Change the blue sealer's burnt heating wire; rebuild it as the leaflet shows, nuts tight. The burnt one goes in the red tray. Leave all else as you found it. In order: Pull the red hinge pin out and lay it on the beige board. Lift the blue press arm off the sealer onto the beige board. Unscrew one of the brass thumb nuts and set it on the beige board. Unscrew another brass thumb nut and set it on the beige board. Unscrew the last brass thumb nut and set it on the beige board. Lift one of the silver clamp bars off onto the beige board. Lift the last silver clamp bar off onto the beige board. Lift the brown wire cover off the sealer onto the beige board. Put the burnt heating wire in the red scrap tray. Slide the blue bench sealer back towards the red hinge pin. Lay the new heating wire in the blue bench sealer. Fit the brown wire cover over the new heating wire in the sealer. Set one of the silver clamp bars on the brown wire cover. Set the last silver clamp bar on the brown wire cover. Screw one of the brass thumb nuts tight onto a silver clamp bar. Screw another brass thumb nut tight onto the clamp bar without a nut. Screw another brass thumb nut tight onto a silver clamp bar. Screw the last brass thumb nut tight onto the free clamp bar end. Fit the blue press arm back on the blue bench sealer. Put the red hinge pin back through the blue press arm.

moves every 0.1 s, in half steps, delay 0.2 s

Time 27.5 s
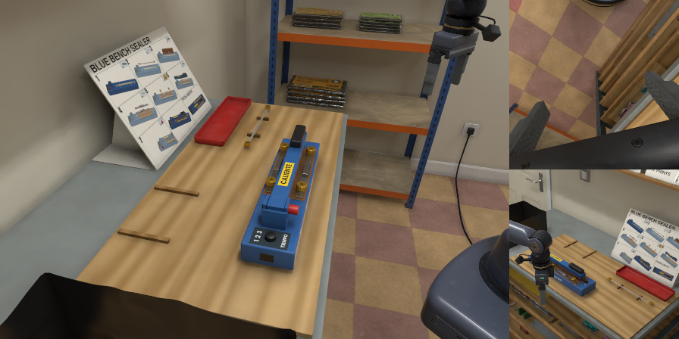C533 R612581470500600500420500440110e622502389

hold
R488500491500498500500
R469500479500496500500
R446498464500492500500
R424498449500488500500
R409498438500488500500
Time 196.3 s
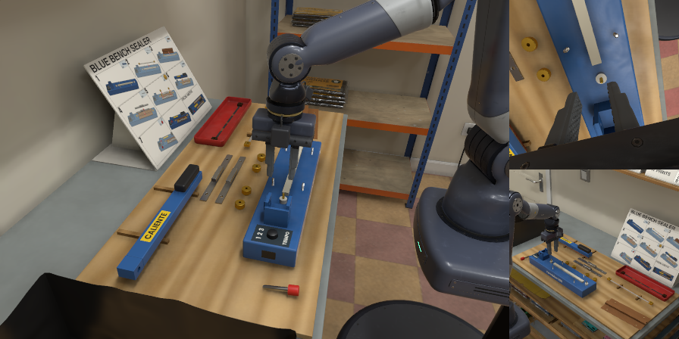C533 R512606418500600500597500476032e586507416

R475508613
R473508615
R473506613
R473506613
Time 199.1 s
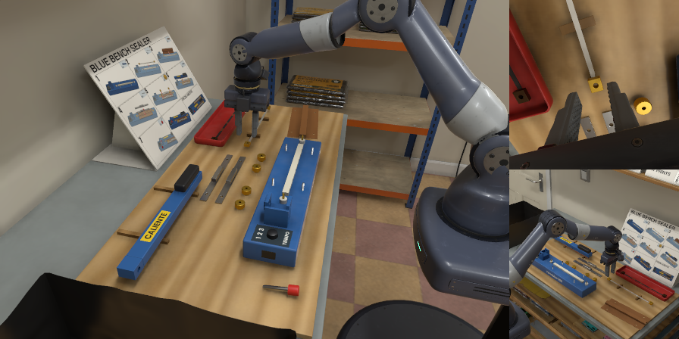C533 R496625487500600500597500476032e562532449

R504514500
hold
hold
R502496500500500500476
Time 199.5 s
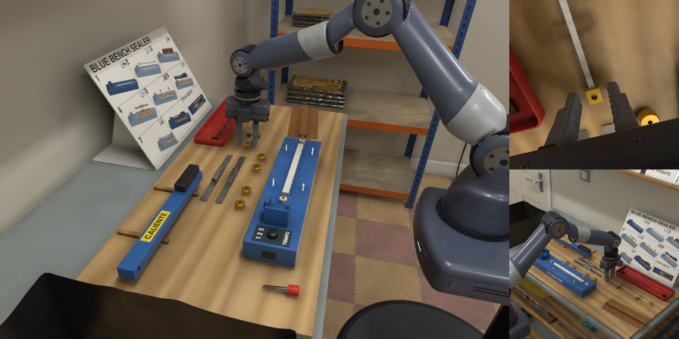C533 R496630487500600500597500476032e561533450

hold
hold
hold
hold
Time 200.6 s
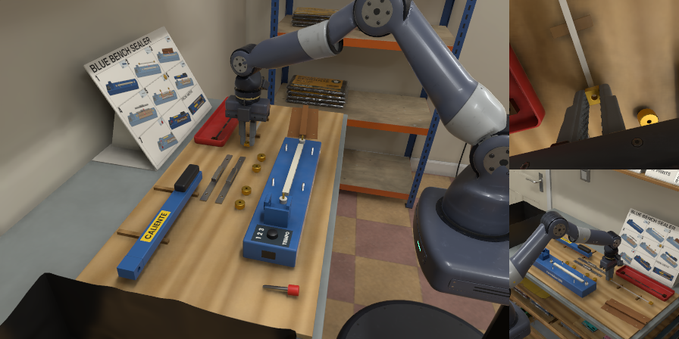C533 R496627488500600500597500476015e563531449

R515428439
R522448413
R523468399
R525484393
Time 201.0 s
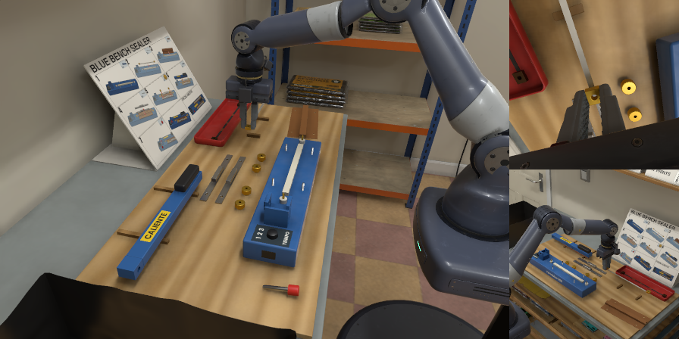C533 R498612478500600500597500476015e570521440

R527496391
R527498391
R527498389
R527498389498502500500
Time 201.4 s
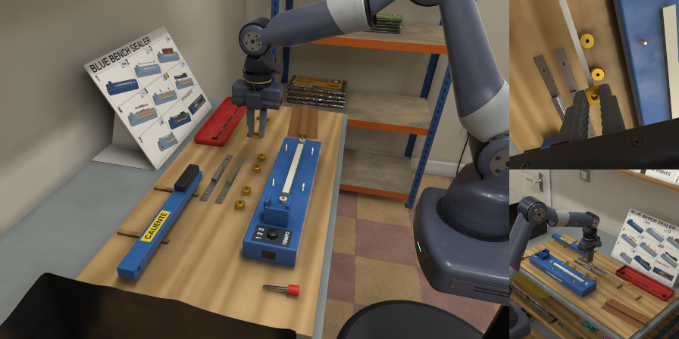C533 R503609454500600501597500476015e577513429

R527498391
R525498393
R525498399
R522500409
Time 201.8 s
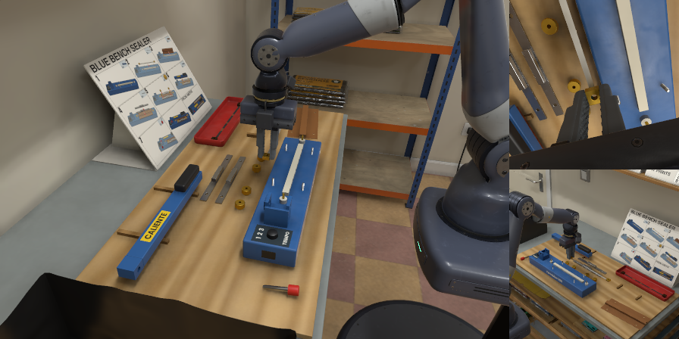C533 R509609429500600500597500475015e583509419

R515510435
R510518463
R505514486
R502504498
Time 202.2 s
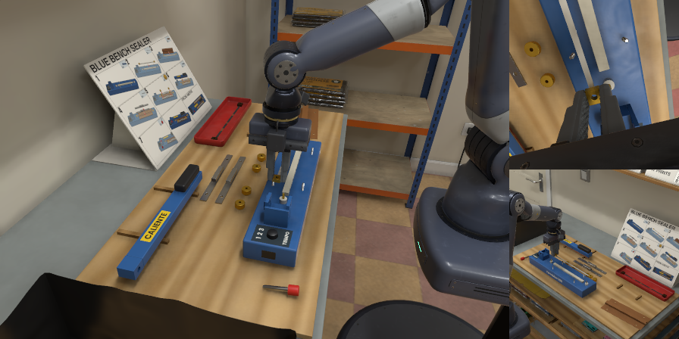C533 R513610412500600500597500475015e584508414

hold
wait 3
R500500502
hold
hold
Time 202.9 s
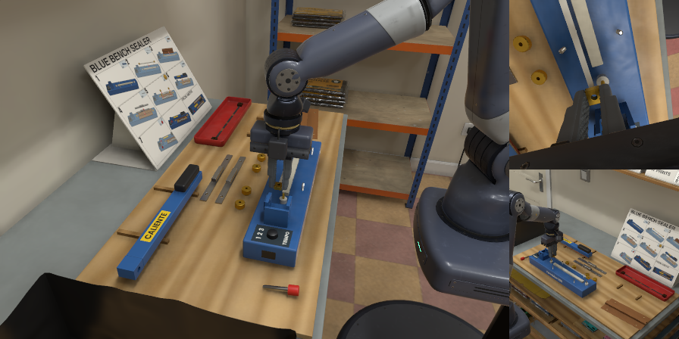C533 R513612411500600500597500475015e584508414

R502498502
hold
R504498502
R512502497
R520506497
R516512497
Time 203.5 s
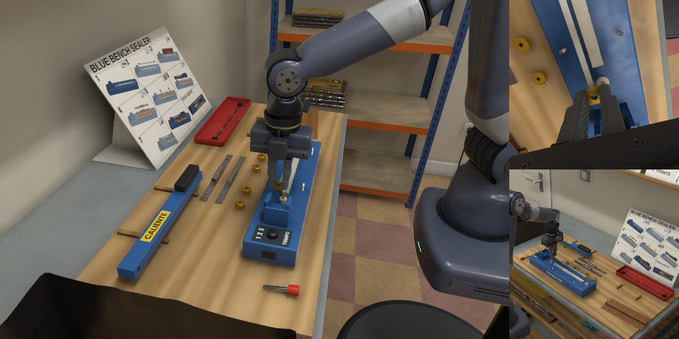C533 R514612411500600500597500475015e585508414

R508520500
R502524500
R502524502
R502514502
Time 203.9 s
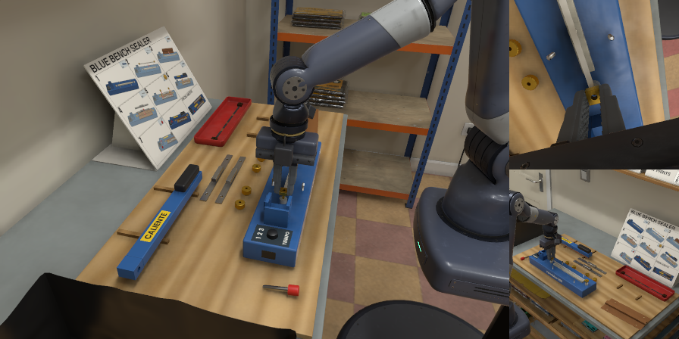C533 R516616410500600500597500475015e584508413

hold
hold
R502500500500500500517
hold
R500498502
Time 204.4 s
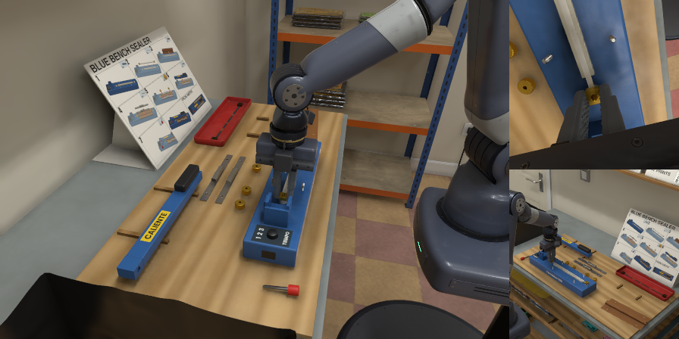C533 R516618411500600500597500475015e583509413

hold
hold
hold
hold
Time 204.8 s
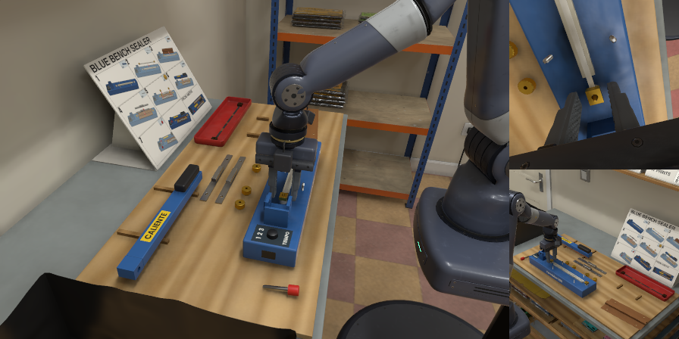C533 R515618411500600500597500475032e583509413

hold
R502478500
R504456504
R509440526
R514438553
R520458583
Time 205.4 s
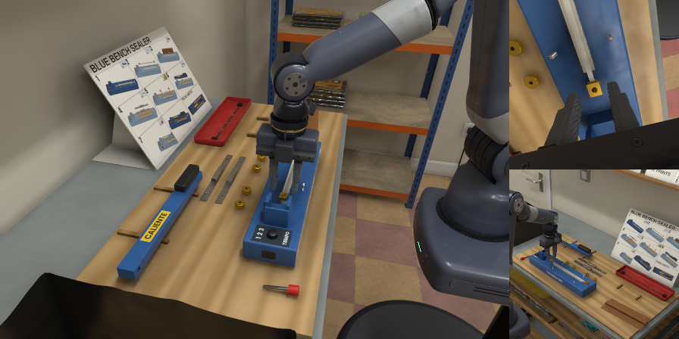C533 R516610413500600500597500475032e588507414

R525486601
R527498609
R529500611
R529500611
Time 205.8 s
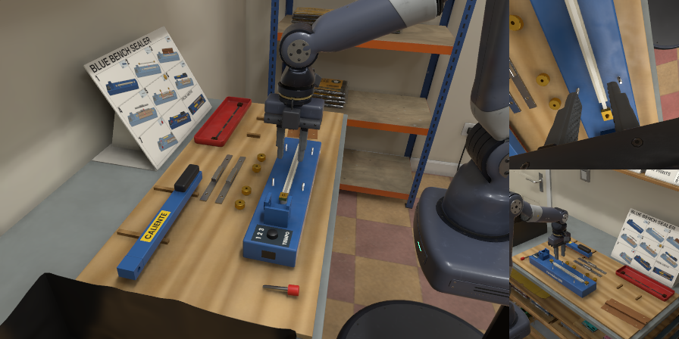C533 R521604433500600499597500475032e593504420

R529500611
R529500611
R529500607
R527500603
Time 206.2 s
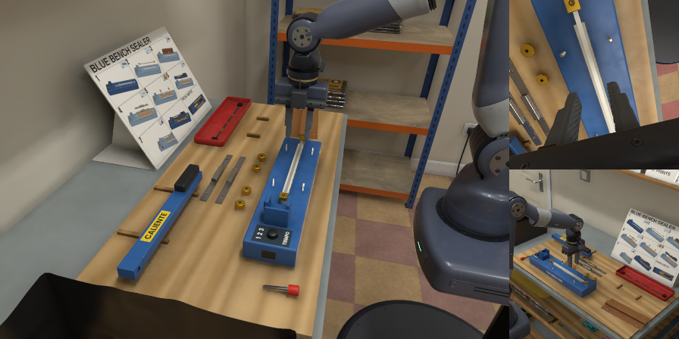C533 R528604460500600499597500475032e595505428

R522500593
R517500571
R512500550
R507498526
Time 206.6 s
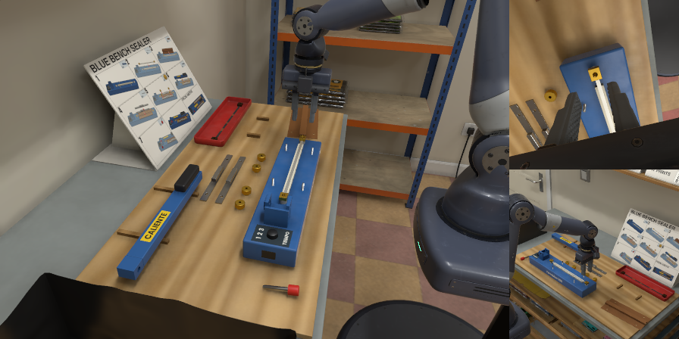C533 R533604478500600499597500475032e594506435

hold
R502500500
hold
hold
hold
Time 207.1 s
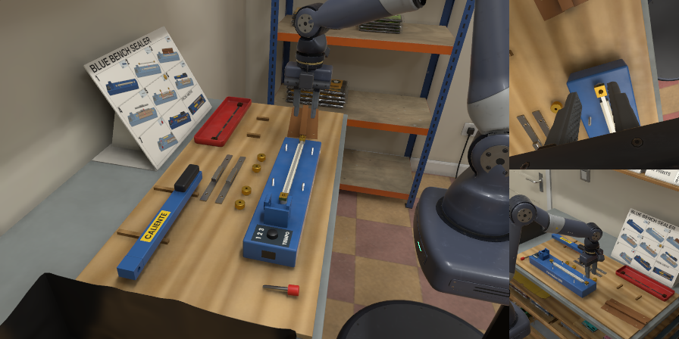C533 R533604480500600500597500475032e594507436

R500500498
hold
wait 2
R505502520500498500500
R508504542
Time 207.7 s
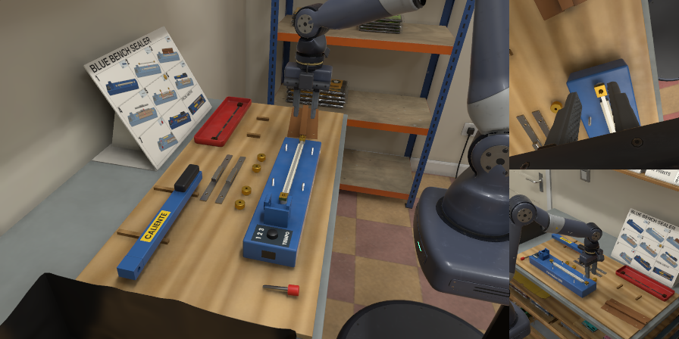C533 R533604480500600500597500475032e594507436

R511508570500496500500
R514510589
R515512601500496500500
R515512605500494500500
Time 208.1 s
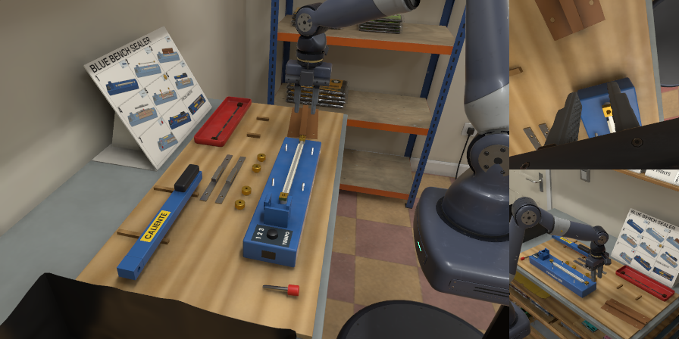C533 R535606494500600500597500477032e591510444

R517512609502494500500
R517512607502494502500
R516514599500494502500
R514516587500496500500
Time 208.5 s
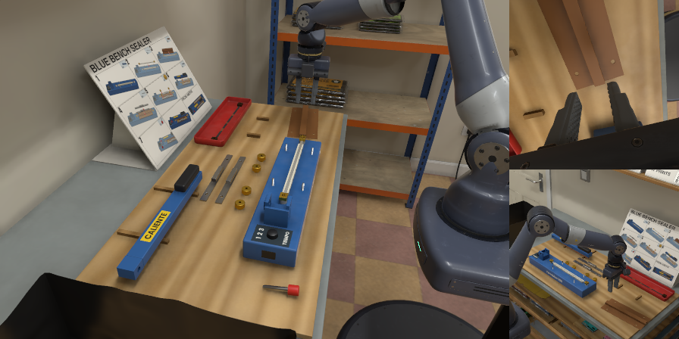C533 R539609518500600500598500482032e588518458

R509522558502498500500
R505528528502498500500
R502518510
R500504502
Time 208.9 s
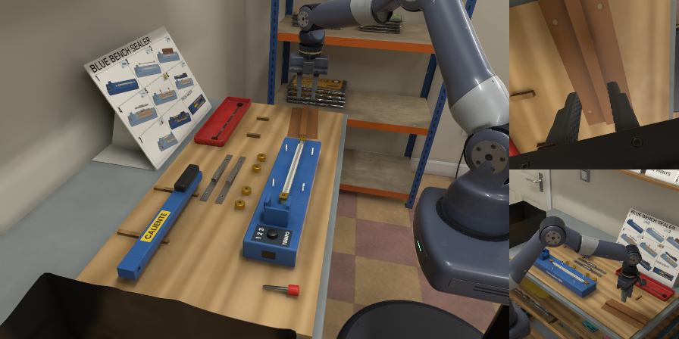C533 R541614531500600499599500484032e586525467

hold
hold
hold
hold
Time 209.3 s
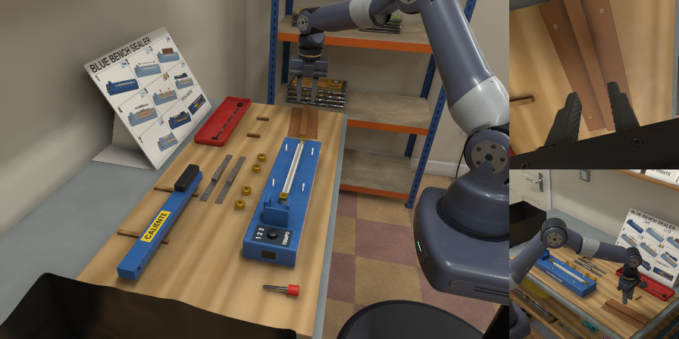C533 R541615532500600500599500484032e586526467

R502524498
R502550498
R504564498
R504560498
R502550498
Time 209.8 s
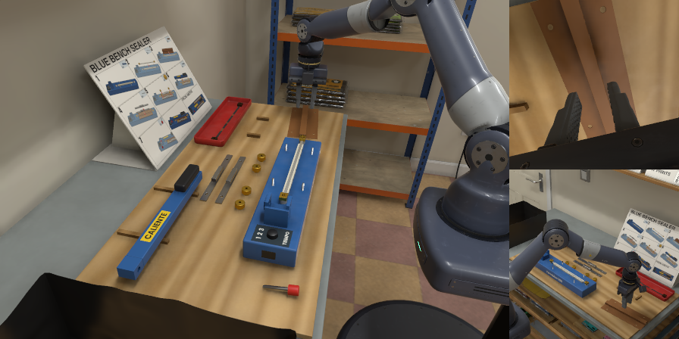C533 R541624532500600500599500484032e584528470

R502534498
R502516498
hold
hold
